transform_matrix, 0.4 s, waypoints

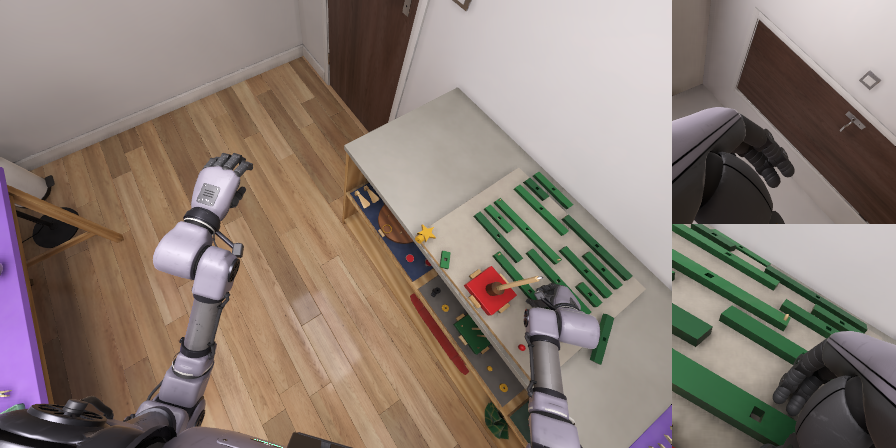R 444 -570 34, 10 9 -99, 71 -70 1, 35, tips 15 22 124, 23 73 125, 5 71 125, -11 40 67, -27 38 60. L 478 295 345, 69 8 -72, -73 12 -68, 42, tips 15 -18 124, 23 -76 125, 5 -75 125, -13 -76 122, -34 -76 109. Base. Head 13 69. Camera 215 13 882, 35 8 -93, 23 -97 0
right matrix: 0.697 0.710 0.101 0.444 0.704 -0.704 0.093 -0.570 0.137 0.006 -0.991 0.034; gripper: 0.035; thumb: 0.015 0.022 0.124; index: 0.023 0.073 0.125; middle: 0.005 0.071 0.125; ring: -0.011 0.040 0.067; little: -0.027 0.038 0.060
left matrix: -0.035 -0.727 0.685 0.478 -0.989 0.124 0.081 0.295 -0.144 -0.675 -0.724 0.345; gripper: 0.042; thumb: 0.015 -0.018 0.124; index: 0.023 -0.076 0.125; middle: 0.005 -0.075 0.125; ring: -0.013 -0.076 0.122; little: -0.034 -0.076 0.109
base: 0.000 0.000 0.000
head: 0.233 1.200

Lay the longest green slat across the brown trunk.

right matrix: 0.705 0.702 0.098 0.443 0.695 -0.712 0.098 -0.569 0.138 -0.001 -0.990 0.031; gripper: 0.025; thumb: 0.015 0.026 0.124; index: 0.023 0.066 0.125; middle: 0.005 0.065 0.125; little: -0.027 0.038 0.058
left matrix: -0.039 -0.728 0.685 0.478 -0.989 0.126 0.078 0.295 -0.143 -0.674 -0.725 0.344; gripper: 0.041; index: 0.023 -0.075 0.125; ring: -0.014 -0.076 0.122
